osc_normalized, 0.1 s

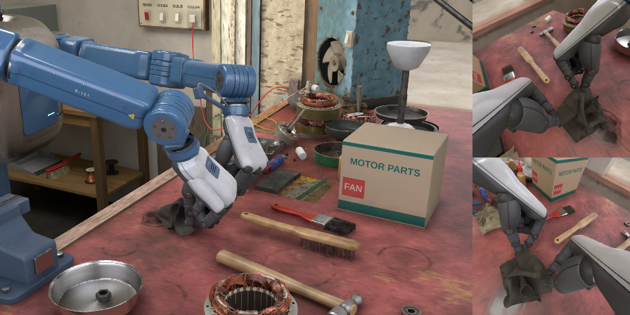R 809 -380 915, -41 20 -89, 90 27 -36, 0, tips 19 59 177, 26 74 179, 9 64 89, -14 61 80, -31 59 72. L 817 -257 916, -44 -12 -89, -83 43 36, 0, tips 23 -61 177, 25 -79 179, 9 -64 89, -15 -61 79, -31 -59 72. Camera 1200 -1400 1452, -27 90 -34, 96 28 0

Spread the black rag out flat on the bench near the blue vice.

[-0.001, -0.001, 0.000, 0.000, 0.000, 0.000, 1.00, 0.000, 0.000, 0.000, 0.000, 0.000, 0.000, 0.000, 0.000, 0.000, 0.000, 0.000, 0.000, 0.000, 0.000, 0.000, 0.000, 0.001, 0.000, 0.000, 0.000, 0.000, 1.00, 0.000, 0.000, 0.000, 0.000, 0.000, 0.000, 0.000, 0.000, 0.000, 0.000, 0.000, 0.000, 0.000, 0.000, 0.000]
